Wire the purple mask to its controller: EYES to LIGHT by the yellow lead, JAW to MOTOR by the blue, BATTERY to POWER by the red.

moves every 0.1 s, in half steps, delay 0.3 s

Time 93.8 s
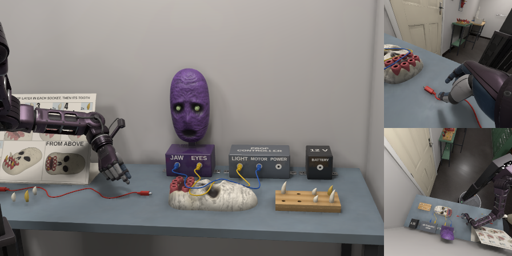C516 R444626580554584501501500400014t513520605i513558606m506537562r492534556l482533550e363570573

R531510499500506500500e540488523
R545520499500510500500e560486528
R547528498500510500500e568494519
R534530498500506500500
R517530497
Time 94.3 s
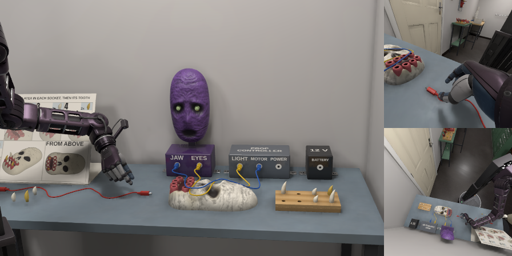C516 R447627580554584499499500400014t513520605i513558606m506537562r492534556l482533550e366569575

R506528496
R502522496
R501514498
R498508499
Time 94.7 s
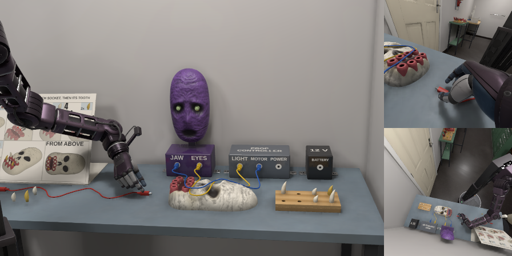C516 R455633580554584496494500400014t513520605i513558606m506537562r492534556l482533550e377569576

hold
R498500499
hold
hold
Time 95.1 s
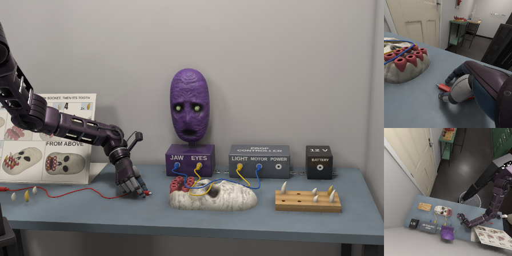C516 R455637580555584497494500400014t513520605i513558606m506537562r492534556l482533550e380571575

Rt500505500i500493500
hold
Ri500493500
Rt499505500i500492499
Ri500492499
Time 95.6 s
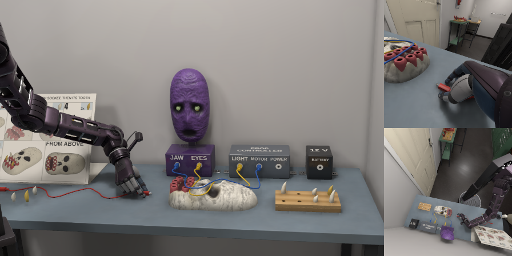C516 R455637580554584497494500400011t513522605i513556606m506537562r492534556l482533550e380571575

Rt500505500i501493500
Rt500503499i501496499
Rt500508497i501492496m500500498r500500498l500500498
Rt500509497i501490496m500500497
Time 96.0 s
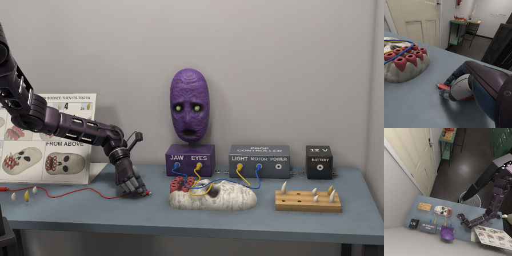C516 R455637580554584497494500400003t513526605i513549606m506537562r492534556l482533550e380571575

Rt500507498i501494498r500500497l500500498
Rt500505499i501495499m500500497l500500498
Ri501496499r500500498l500500498
Rm500500498r499500498
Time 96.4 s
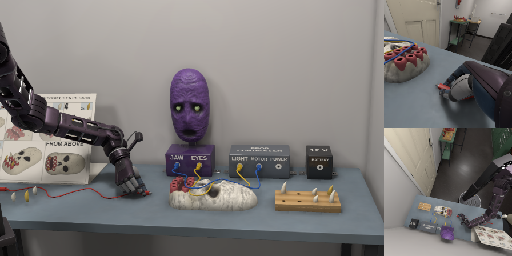C516 R455637580554584497494500400003t513527605i513548606m506537559r492534554l482533548e380571575

Rr499501498
hold
R499496497
R498480495
R497462492500494500500
